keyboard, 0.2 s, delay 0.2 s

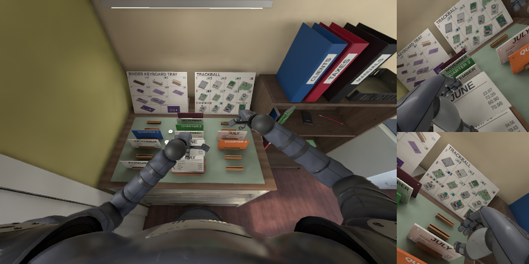R 216 541 435, 0 98 18, 1 -18 98, 20, tips 15 30 125, 21 65 125, 4 65 125, -13 65 121, -27 67 109. L -48 588 325, 6 100 5, -2 5 -100, 87, tips 15 6 124, 21 -97 125, 4 -96 125, -13 -95 121, -27 -93 107. Base. Head 0 54. Camera 716, 0 81 58, 100 0 0

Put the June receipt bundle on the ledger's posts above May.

L> f4 s4 x4
